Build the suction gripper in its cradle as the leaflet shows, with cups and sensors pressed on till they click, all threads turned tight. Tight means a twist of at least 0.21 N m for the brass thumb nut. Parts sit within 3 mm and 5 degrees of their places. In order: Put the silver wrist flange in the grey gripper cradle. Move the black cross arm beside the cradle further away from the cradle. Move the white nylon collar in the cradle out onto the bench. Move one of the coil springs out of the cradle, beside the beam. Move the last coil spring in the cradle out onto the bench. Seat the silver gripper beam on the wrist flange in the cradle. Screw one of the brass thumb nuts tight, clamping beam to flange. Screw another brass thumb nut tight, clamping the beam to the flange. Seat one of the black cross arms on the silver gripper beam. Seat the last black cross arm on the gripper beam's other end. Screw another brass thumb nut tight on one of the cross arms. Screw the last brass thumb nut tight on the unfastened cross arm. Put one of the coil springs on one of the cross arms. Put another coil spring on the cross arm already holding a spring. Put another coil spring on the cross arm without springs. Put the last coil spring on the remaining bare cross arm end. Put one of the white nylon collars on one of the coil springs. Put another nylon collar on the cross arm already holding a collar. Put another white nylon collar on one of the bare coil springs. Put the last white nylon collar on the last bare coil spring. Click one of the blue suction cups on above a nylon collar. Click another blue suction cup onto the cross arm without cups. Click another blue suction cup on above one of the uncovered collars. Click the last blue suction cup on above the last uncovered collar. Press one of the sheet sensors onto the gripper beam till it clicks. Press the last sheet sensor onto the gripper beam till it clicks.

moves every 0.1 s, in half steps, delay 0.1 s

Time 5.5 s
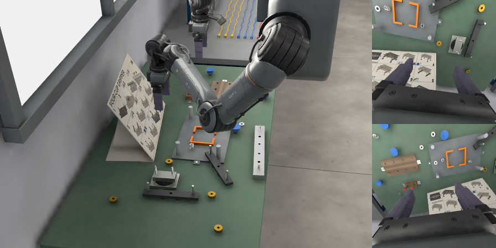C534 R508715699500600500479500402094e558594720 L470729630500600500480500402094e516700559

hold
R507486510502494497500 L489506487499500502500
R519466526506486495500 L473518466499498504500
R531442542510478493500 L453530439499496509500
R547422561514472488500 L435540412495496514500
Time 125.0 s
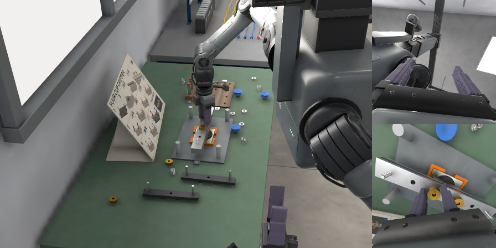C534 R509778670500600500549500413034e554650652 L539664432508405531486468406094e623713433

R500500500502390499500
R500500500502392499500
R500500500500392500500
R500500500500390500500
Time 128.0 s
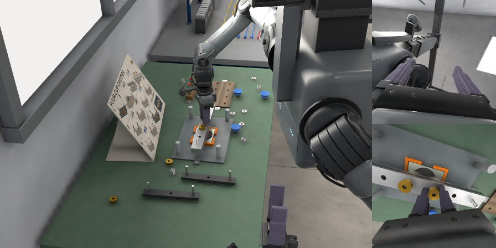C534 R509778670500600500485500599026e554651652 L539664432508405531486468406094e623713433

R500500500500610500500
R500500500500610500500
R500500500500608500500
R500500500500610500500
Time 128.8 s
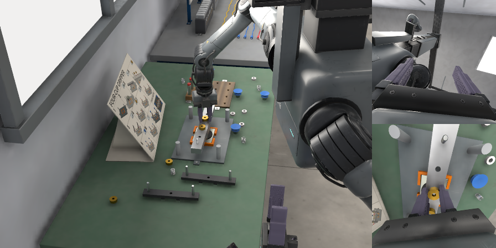C534 R509778670500600500600500503026e554651652 L539664432508405531486468406094e623713433

R500500500500610500500
R500500500500610500500
R500500500500608500500
R500500500500608500500
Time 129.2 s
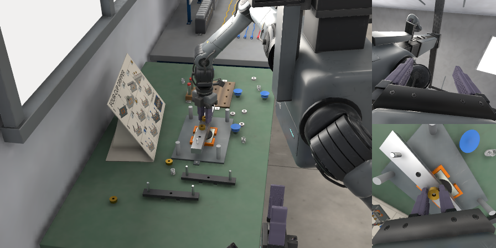C534 R509778670500600500568500426026e554650652 L539664432508405531486468406094e623713433

R500498500500610500500
R500498500500610500500
R500498500500610500500
R500498500500608500500
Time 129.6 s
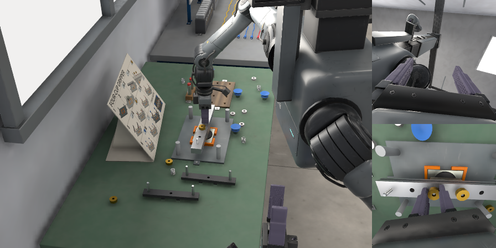C534 R509778670500600500490500400026e554651652 L539664432508405531486468406094e623713433

R500498500500608500500
R500498500500610500500
R500498500500602500510
R500498500500562500508
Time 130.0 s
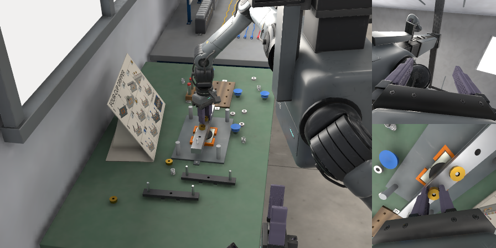C534 R509778670500600500419500441026e554651652 L539664432508405531486468406094e623713433

R500498500500522500500
hold
R500500500500492500500
R500500500500452500500
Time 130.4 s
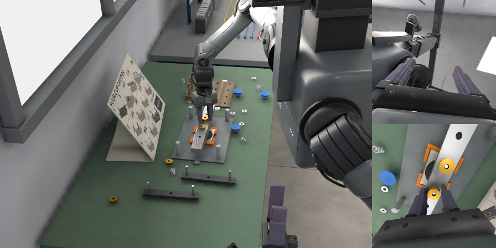C534 R509778670500600500406500467034e554651652 L539664432508405531486468406094e623713433

R500500500500410500500
R500500500500394500500
R500500500500392500500
R500500500500392500500
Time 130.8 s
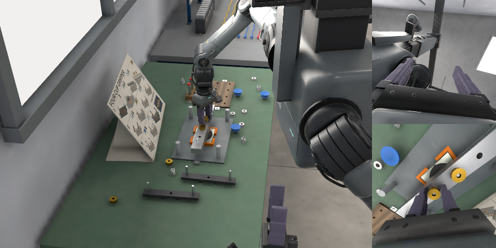C534 R509778670500600500439500421034e554650652 L539664432508405531486468406094e623713433

R500500500500392500500
R500500500500392500500
R500500500500390500500
R500500500500390500500
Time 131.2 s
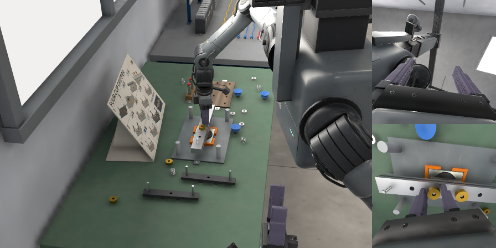C534 R509778670500600500518500402034e554650652 L539664432508405531486468406094e623713433

R500500500500392500500
R500500500500392500500
R500500500502392499500
R500500500502392499500
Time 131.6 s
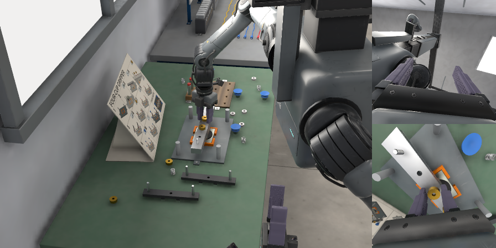C534 R509778670500600500585500448034e554650652 L539664432508405531486468406094e623713433

R500500500500392500500
R501500502500392500500
R500500500500390500500
R500500500500390500500
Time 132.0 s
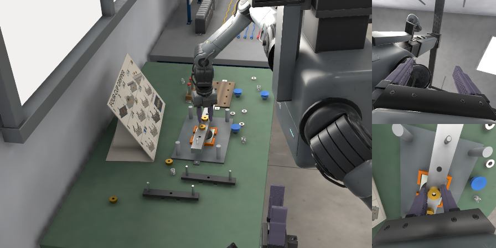C534 R509778670500600500596500528034e554650652 L539664432508405531486468406094e623713433

R500500500500392500500
R500500500500392500500
R500500500500392500500
R500500500500392500500
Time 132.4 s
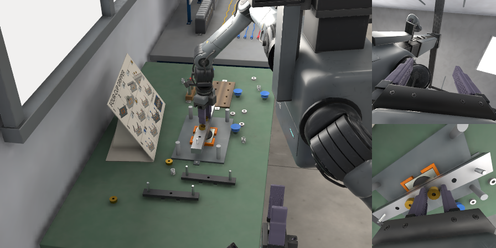C534 R509778670500600500542500591034e554650652 L539664432508405531486468406094e623713433

R500500500500398500466
R500500500500438500500
R500500500500480500500
hold
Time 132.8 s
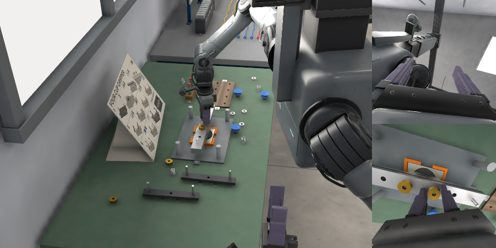C534 R509778670500600501476499597032e554650652 L539664432508405531486468406094e623713433

hold
hold
R500500500499508498500
R500500500500548500500
R500500500500588500500
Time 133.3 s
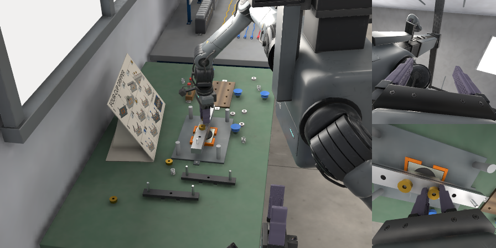C534 R509778670500600500476500597027e554651652 L539664432508405531486468406094e623713433

R500500500500606500500
R500500500500608500500
R500500500500610500500
R500500500500610500500
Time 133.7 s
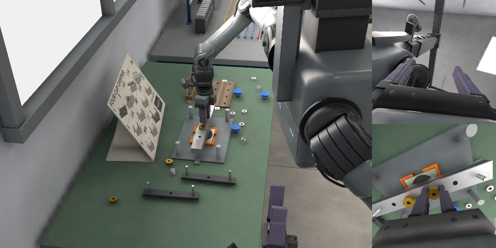C534 R509778670500600500549500587027e554651652 L539664432508405531486468406094e623713433

R500500500500610500500
R500500500500610500500
R500500500500608500500
R500500500500608500500
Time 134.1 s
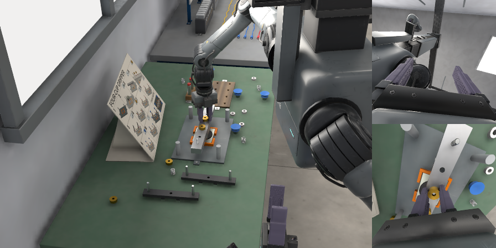C534 R509778670500600500598500520027e554651652 L539664432508405531486468406094e623713433

R500500500500610500500
R500500500500610500500
R500500500500610500500
R500500500500608500500
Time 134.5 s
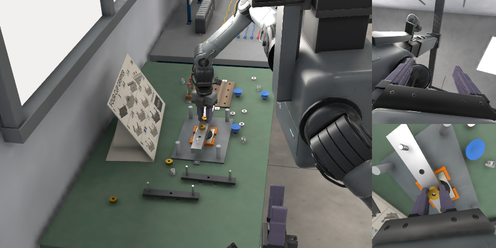C534 R509778670500600500580500440027e554651652 L539664432508405531486468406094e623713433

R500500500500608500500
R500500500500606500500
R500500500500586500500
R500500500500562500500
